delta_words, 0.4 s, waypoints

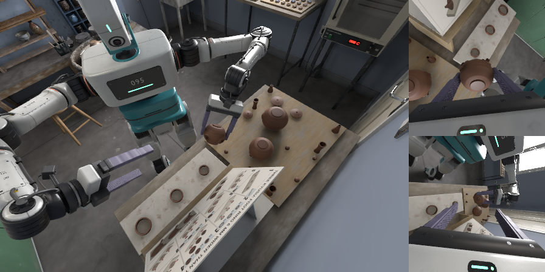R -228 482 228, 53 54 65, 54 -81 22, 114. L -13 655 431, -33 90 -30, -95 -31 11, 95. Base. Camera 836, -7 84 54, 100 9 0

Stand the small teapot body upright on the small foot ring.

R down 16 near 4 tipaway 5 ccw 2 tipright 6 L left 61 up 45 near 56 tipnear 24 cw 4 tipleft 10 close 10 B500500500
